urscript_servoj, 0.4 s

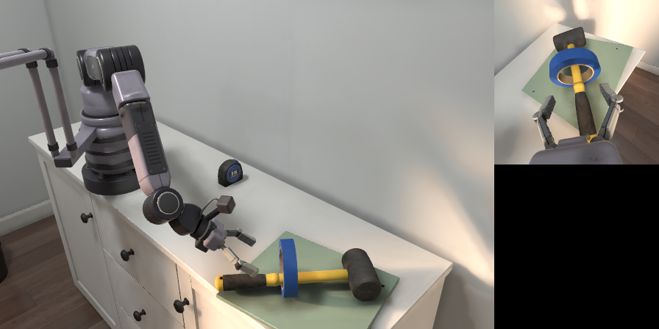R joints 62 72 69 79 47 51, 415 -474 98, 79 6 -62, 7 -100 0, 75. Camera 441 -1123 644, -4 88 -47, 100 3 -3
servoj([1.0826, 1.2653, 1.2005, 1.3800, 0.8265, 0.8974])
rq_move(46)

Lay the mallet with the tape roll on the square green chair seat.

servoj([1.1025, 1.0402, 1.3025, 1.0700, 0.7995, 1.1804])
rq_move(0)
